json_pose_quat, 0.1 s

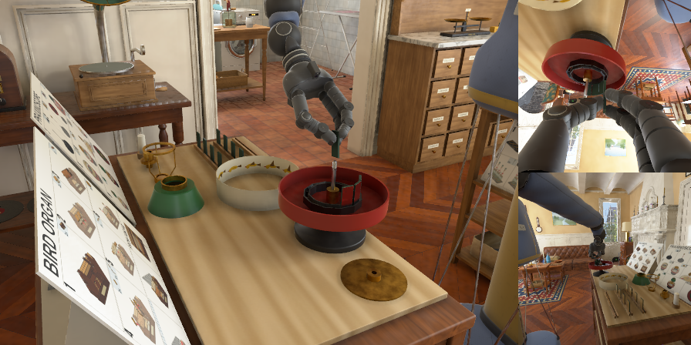R 650 -8 192, -11 78 -62, -99 -13 1, 0, tips 0 -11 175, 15 9 178, -15 9 177. Camera 1069 731 493, -30 -86 -42, -94 33 0
{"arm": {"position": [0.650, -0.008, 0.192], "rotation": [0.284, -0.673, 0.598, 0.331], "gripper": 0.000, "thumb": [0.000, -0.011, 0.175], "index": [0.015, 0.009, 0.178], "middle": [-0.015, 0.009, 0.177]}}

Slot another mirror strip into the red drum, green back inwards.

{"arm": {"position": [0.643, 0.036, 0.195], "rotation": [0.293, -0.668, 0.593, 0.341], "thumb": [0.000, 0.017, 0.159], "index": [0.015, -0.015, 0.165], "middle": [-0.015, -0.011, 0.166]}}
